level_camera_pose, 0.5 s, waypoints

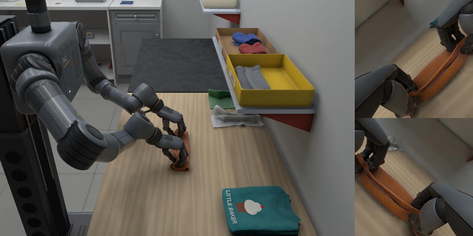R -4 760 964, 14 99 2, 98 -14 14, 1, tips 18 44 120, 25 61 124, 6 61 124, -13 56 121. L -7 760 1126, 12 99 -2, -98 13 15, 1, tips 18 -43 120, 25 -61 125, 6 -59 124, -13 -55 121. Base. Camera 782, 0 51 86, 100 0 0
R499690491514599502598486514001t500500500i500500500m500500500r500500500 L498690532512599498402513515001t500500500i500500500m500500500r500500500 B500500500

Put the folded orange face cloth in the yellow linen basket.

R501687491514599502598486515000t503526487i498479491m500488495 L500687531512599497402512517000t504472485i498523491m500511496r500502500
